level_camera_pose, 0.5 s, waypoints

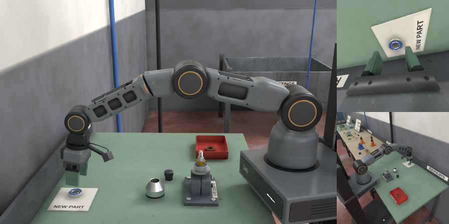R -288 537 1023, -13 99 3, -14 1 -99, 57. Base. Camera 603, 0 31 95, 100 1 0
R428634506487599503486501401057 B500500500

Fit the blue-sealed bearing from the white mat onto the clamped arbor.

R426640504486599502486501401057
